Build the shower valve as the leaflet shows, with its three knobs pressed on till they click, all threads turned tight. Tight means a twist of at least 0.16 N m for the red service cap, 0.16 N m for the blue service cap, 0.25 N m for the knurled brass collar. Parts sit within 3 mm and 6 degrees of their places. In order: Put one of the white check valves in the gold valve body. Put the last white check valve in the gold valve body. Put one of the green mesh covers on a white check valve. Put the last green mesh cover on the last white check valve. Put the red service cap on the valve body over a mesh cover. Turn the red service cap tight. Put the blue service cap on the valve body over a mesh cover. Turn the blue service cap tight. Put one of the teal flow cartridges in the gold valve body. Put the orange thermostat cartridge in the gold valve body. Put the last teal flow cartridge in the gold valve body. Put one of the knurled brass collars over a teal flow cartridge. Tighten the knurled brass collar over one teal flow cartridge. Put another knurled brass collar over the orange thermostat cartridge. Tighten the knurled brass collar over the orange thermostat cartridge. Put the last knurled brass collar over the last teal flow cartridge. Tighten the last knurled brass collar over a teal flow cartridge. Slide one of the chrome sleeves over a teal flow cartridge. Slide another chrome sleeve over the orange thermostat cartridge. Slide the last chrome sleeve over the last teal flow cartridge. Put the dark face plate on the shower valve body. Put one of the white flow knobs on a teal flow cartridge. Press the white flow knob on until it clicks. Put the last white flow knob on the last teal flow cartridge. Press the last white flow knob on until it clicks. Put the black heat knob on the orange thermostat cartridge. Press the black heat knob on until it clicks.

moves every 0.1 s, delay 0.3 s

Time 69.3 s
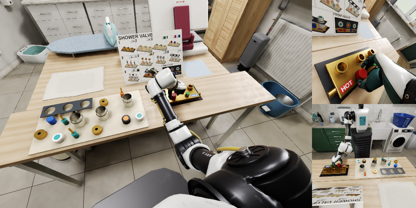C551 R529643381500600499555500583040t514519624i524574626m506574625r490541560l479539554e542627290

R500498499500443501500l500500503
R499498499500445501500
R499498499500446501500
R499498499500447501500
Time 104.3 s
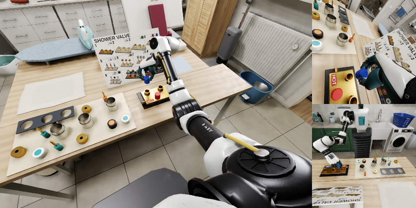C551 R490624395500600499404500526025t514528624i523567625m506568625r490543556l478541551e531602319

hold
hold
R506499497500498500500
R514501496500496500500
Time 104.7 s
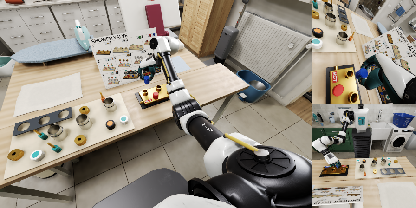C551 R490624395500600500404500526025t514528624i523567625m506568625r490543556l478541551e531602319

R527504496500493500500
R538507496500490500500
R547509496500488500500
R551510496500487500500
R550511496500487500500
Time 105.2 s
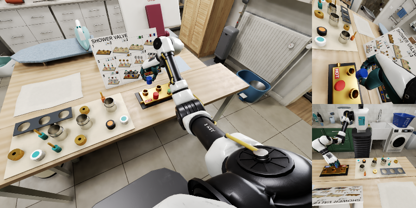C551 R497626394500600500402500520025t514528624i523567625m506568625r490543556l478541551e539603319

R544511496500488500500
R530510496500491500500
R518510497500495500500
R507506497
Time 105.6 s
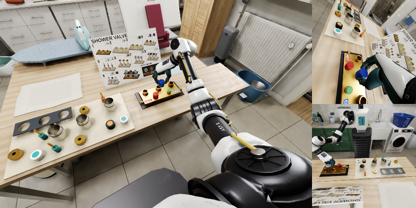C551 R516630393500600500400500503025t514528624i523567625m506568625r490543556l478541551e552600319

hold
hold
hold
R501502499
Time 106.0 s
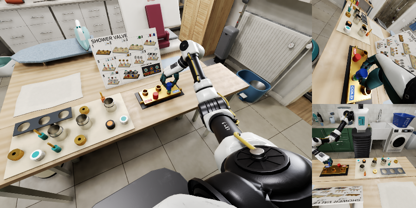C551 R522634392500600500400500497025t514528624i523567625m506568625r490543556l478541551e555600319

R503506499
R502509499
R501508499
R499510498
R500512498
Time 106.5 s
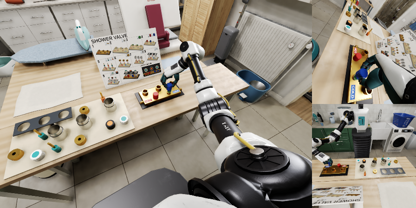C551 R523636392500600500400500497025t514528624i523567625m506568625r490543556l478541551e555600319

R500512498
R500508499
hold
R500500498i498487496
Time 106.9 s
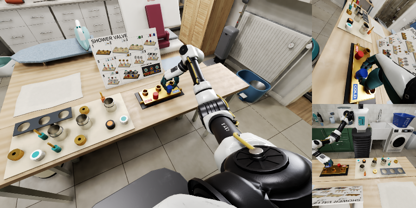C551 R523641393500600500400500497025t514528624i523567625m506568625r490543556l478541551e554601318

hold
hold
hold
R500498499501520499500t503527490i499486495m500487495
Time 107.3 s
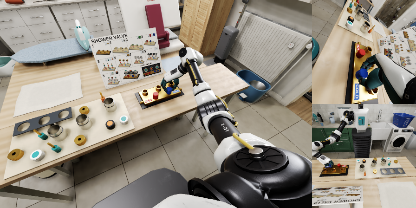C551 R523643392500600500400500497025t514528624i523567625m506567625r490543556l478541551e554601318

R499498498501540499500t504531488i498483494m500485494
R499498498501554500500
R499498498500555501500t504531488
R499498499500556500500
R499498499500557500500
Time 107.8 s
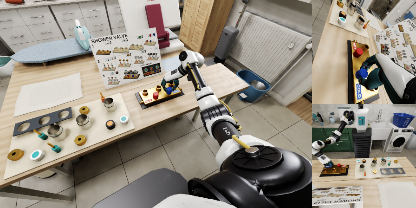C551 R523643392501600500404501529024t513528624i524566625m506567625r490543556l478541551e562609309

R499498499501559500500
R499498499501559500500t506532487
R499498500501558499500
R499498500500558499500
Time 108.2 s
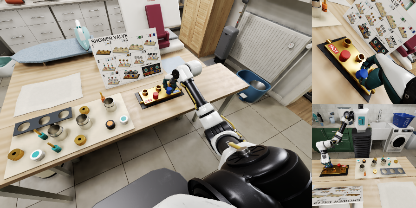C551 R523643393500600499449501586024t513528624i523566625m506567625r490543556l478541551e558619299

R499498500500558499500
R500498500500558499500
R500498500500559499500
R500498500500557499500
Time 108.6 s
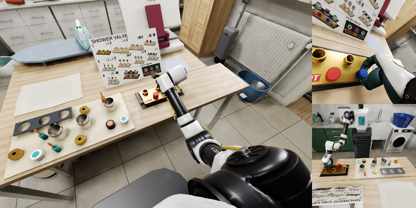C551 R523643393499600500523500597024t514528624i523566625m506567625r490543556l478541551e538623298

R500498500500558500500
R500498500500557500500
R501498499500553500500
R501498499500545500500
